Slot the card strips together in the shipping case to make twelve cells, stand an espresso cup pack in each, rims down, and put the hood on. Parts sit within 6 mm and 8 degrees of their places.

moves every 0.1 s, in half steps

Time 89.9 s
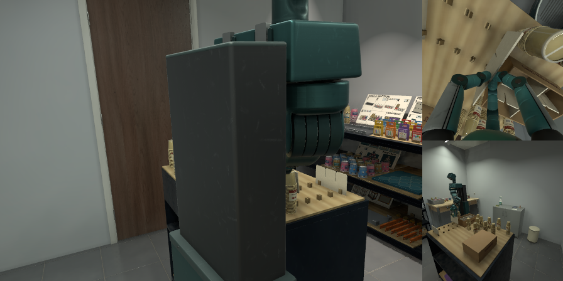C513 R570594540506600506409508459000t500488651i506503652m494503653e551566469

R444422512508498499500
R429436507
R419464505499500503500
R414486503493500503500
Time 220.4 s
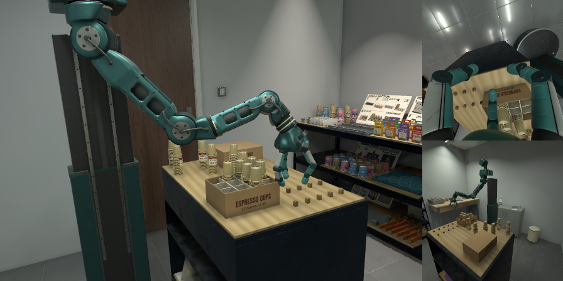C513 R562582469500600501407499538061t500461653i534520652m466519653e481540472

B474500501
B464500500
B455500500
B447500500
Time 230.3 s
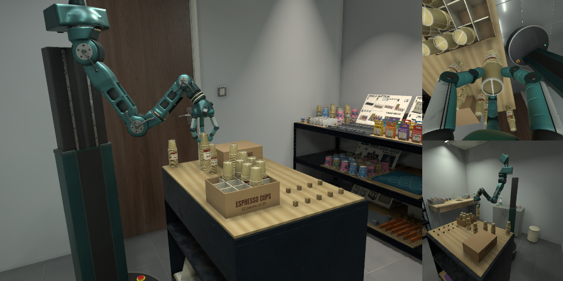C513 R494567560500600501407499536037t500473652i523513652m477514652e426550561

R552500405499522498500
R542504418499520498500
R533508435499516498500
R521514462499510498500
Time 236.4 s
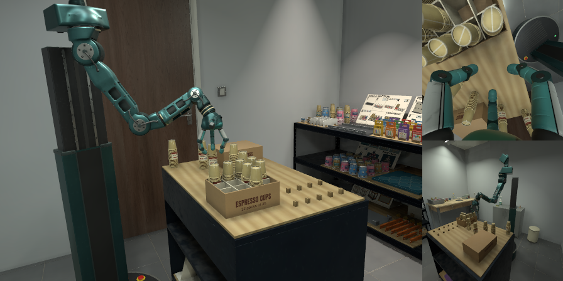C513 R502581568499600500413499548062t500461652i534520653m466520652e427549564

R495500614
R495500614500498500500
R495500614500498500500
R494500616502496499500
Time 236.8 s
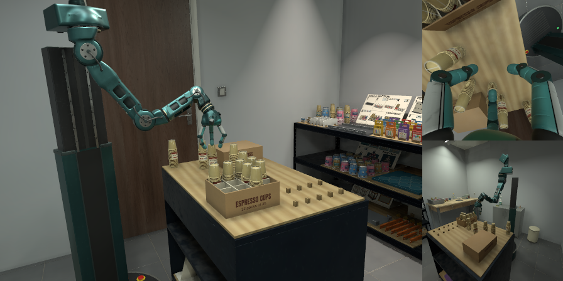C513 R502581589499600500412500547062t500461652i534520653m466520652e429546575

R494500614502496499500
R495500614500496500500
R495498614
R495500612500498500500
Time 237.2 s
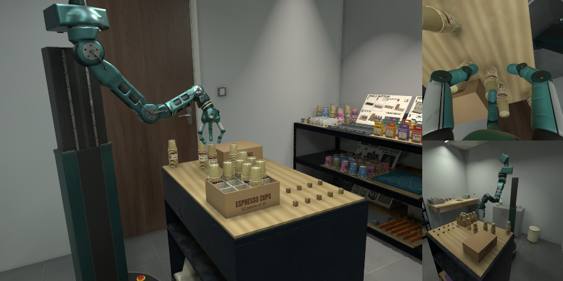C513 R501581616499600499411500545062t500461652i534520653m466520652e431541587

R496500609502498499500
R495500594502496499500
R496502576
R497510547
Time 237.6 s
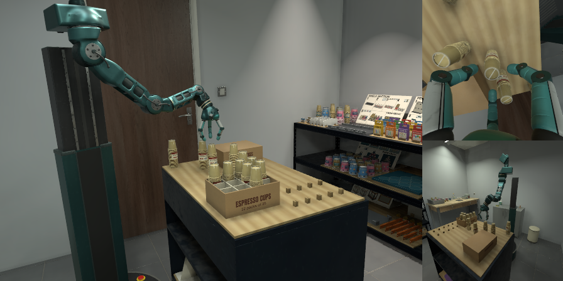C513 R500582634500600499410500543062t500461652i534520653m466520652e434532598

R499514522
R500512504
hold
hold
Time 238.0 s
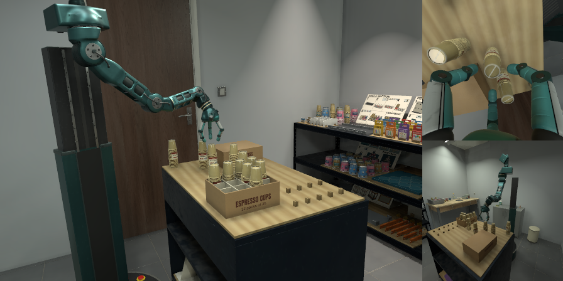C513 R500584636500600500410500543062t500461652i534520653m466520652e434531600

hold
hold
R500518500t500504500i496498500m503498500
R502536499i495497499m504498500
R501548497t500501500i498499500m501500500
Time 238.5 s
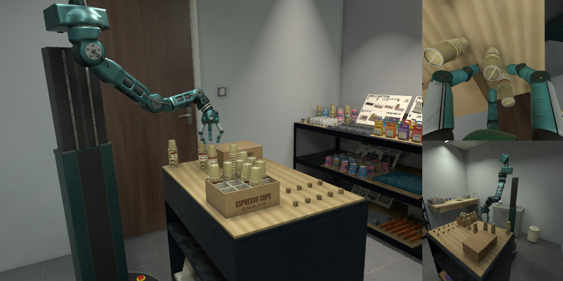C513 R500587636500600500410500543057t500464652i532518652m468518652e434531600

R502548499t500501500i497499500m502499500
R500542500t500507499i492495498m508495498
R500530500t500502500i498499500m502499500
R500516500t500499501i502501501m499501501
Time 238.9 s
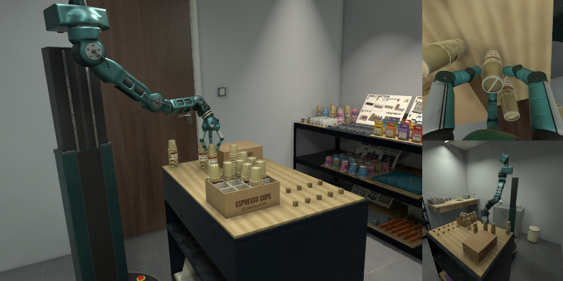C513 R500596635499600500410500543046t500468652i526515651m473516651e435530600

hold
Rt500498500i503502500
Rt500504500i497498500m502499500
Rt500506500i495497500m504497500
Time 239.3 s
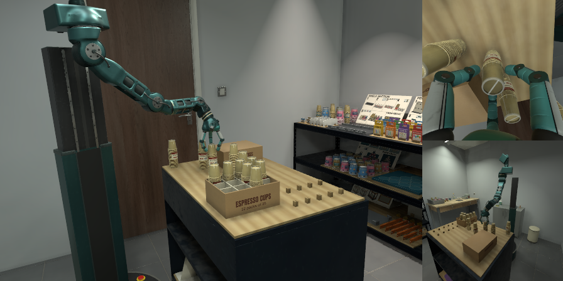C513 R500597636500600500410500543053t500465653i530517653m470517653e435530600

hold
Rt500506500i495497500m504498500
Rt500506500i495497500m504497500
Rt500506500i495497500m504497500
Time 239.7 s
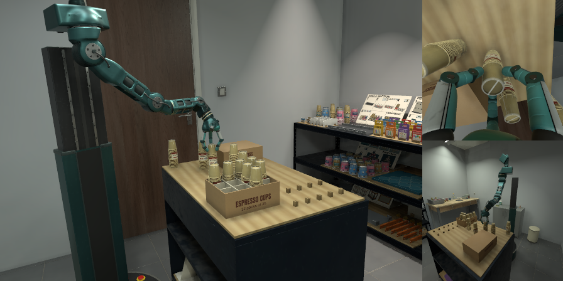C513 R500597636500600500410500543040t500473653i525514653m475515653e435530600

Rt500502499i498499499m502499499
Rt500506497i491495496m508496497
Rt500512495i485491493m514492494
Rt500515494i482490491m517490492
Ri483490492
Rt500511495i486492493m514492494
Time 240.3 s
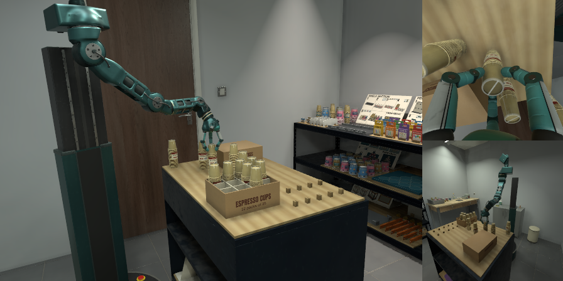C513 R500597636500600500410500543037t500474652i523513652m476514652e435530600

Rt500509496i488493495m511494495
hold
Rt500509497
R499496498
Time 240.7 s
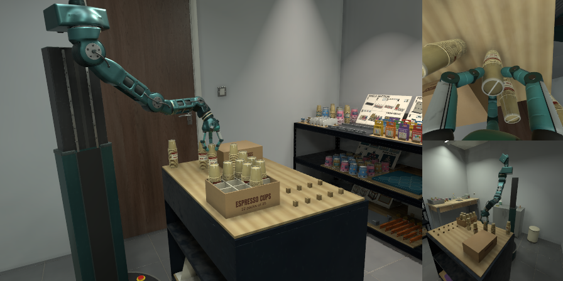C513 R500597636500600500410500543037t500474652i523513652m476514652e435530600

R504484489
R511468475500502500500
R521456449500506500500
R530452424499508503500
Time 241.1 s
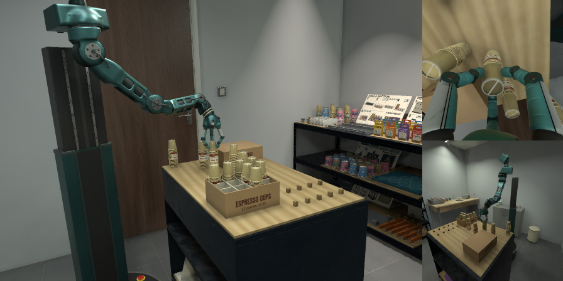C513 R502591630500600500411500545037t500474652i523513652m476514652e435532597

R534452409499508503500
R536450403498508501500t500510497m512493496
R535450401498508501500t500511496i487492494m513493495
R534450404498506501500t500512496i486492494
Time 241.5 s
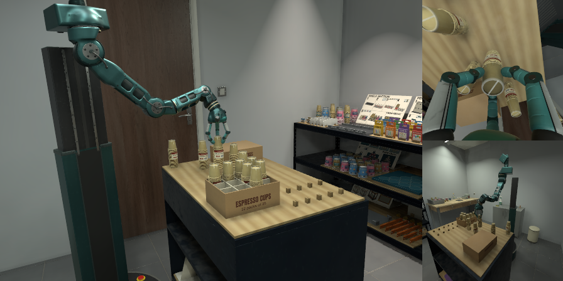C513 R510581611499600500413499550037t500474652i523513652m476514652e438535588

R530448404498506501500t500512495i485491493m514491494
R528444405498508501500
R524440406500508500500
R521436408500508500500
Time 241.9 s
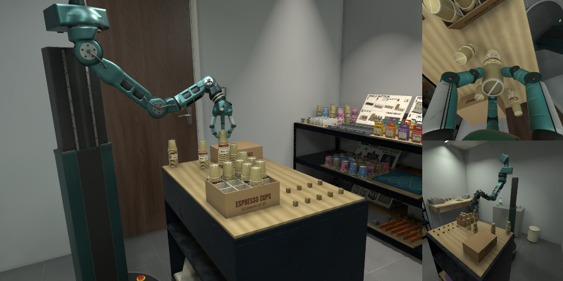C513 R515569591499600499416499554037t500474652i523513652m476514652e443534579

R518436407500508500500
R517438405500508500500
R513448400497508499500
R513454396496506500500
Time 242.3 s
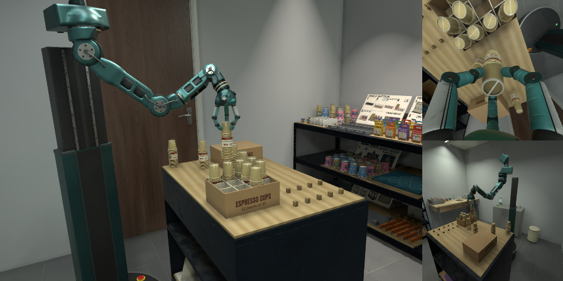C513 R519557571499600499419500559037t500474652i523513652m476514652e448531570

R510464395496506502500
R511470392496504500500
R510484389496504500500
R509502391496504500500
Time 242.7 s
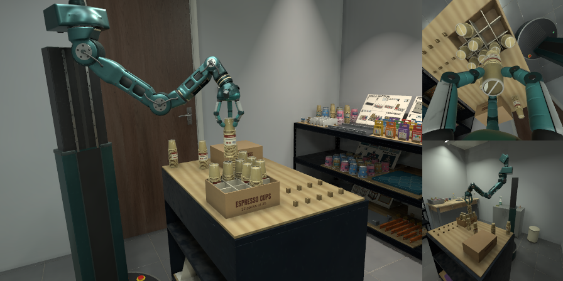C513 R521551549499600497421501561037t500474652i523513652m476514652e452529560

R511534406498506501500
R514560428502506499500
R513574459505504498500t500512495i484491493m515491493
R509572485507502497500t500513495m516490493
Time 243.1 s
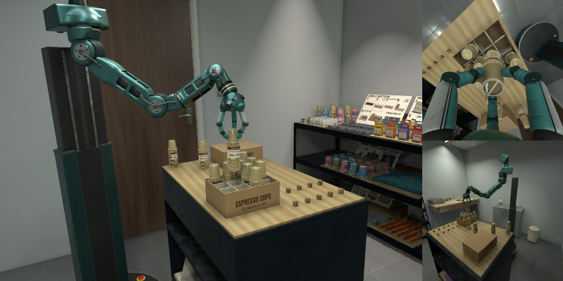C513 R523561533498600498423500564037t500474652i523513652m476514652e450530551

R506556499
R502538504i483490492
R499520503t500511496i486492494m514492494
Rt500509497i488493496m511493496
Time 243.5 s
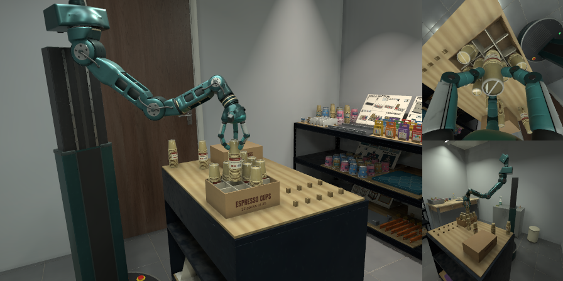C513 R524570533499600500424499565037t500474652i523513652m476514652e448532551

hold
Ri488493495
hold
hold
hold
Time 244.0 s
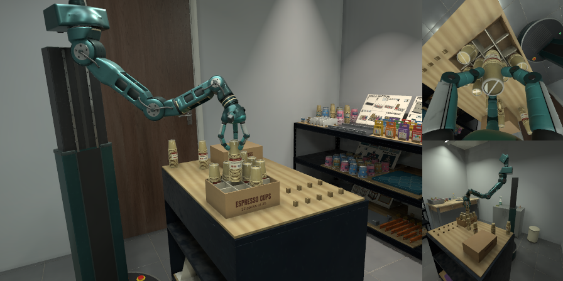C513 R524570533499600500424500565037t500474652i523513653m476514652e448532551

R500500500
R498502501
R498506501
R496508502
R496508502
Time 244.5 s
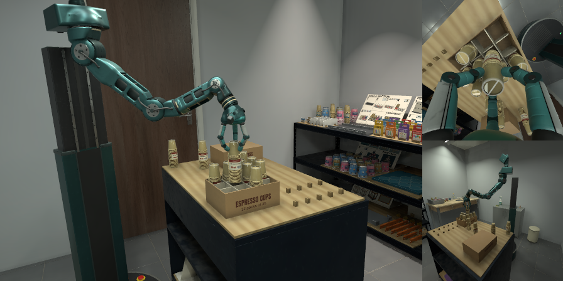C513 R523572533499600500424500565037t500474652i523513653m476514652e448533551

R498506501
R500506500
R500508500
R500510500
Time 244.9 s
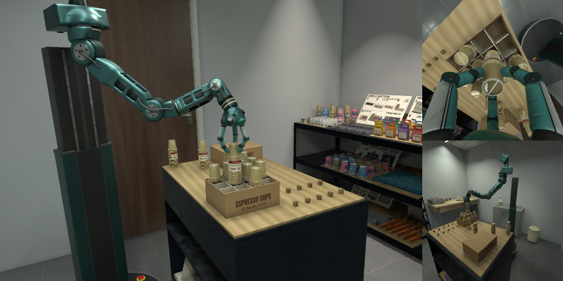C513 R523573533499600500424500565037t500474652i523513653m476514652e447533551

R500510500
R500508500
hold
hold
hold
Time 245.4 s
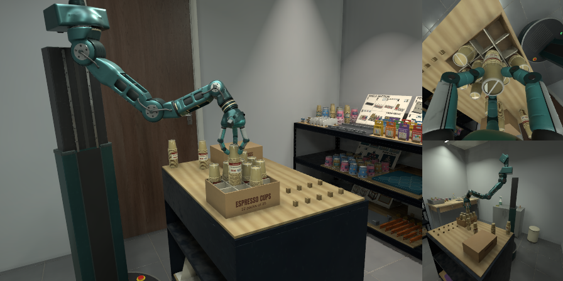C513 R523575533499600500424500565037t500474652i523513653m476514652e447534551

R499520498
R501544497503500501500
R501566497
R502572499t500510496i487493494m512493495
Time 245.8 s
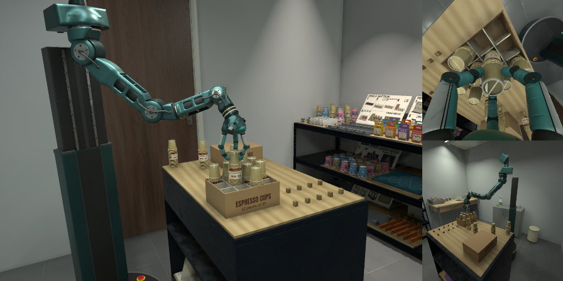C513 R524582533499600501424498565037t500474652i523513653m476514652e446534551

R500566500t500511496i486492493m514492494
R498552501t500513495i484491492m516491493
R498536501i483490492m516490492
R498526501
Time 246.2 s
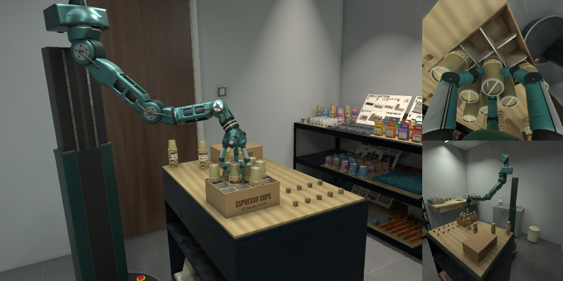C513 R524593533499600501424498565037t500474652i523513652m476514652e445535551

R500514500
Rt500509497i489494496m511493496
Rm511493496
Ri488493495m511493496
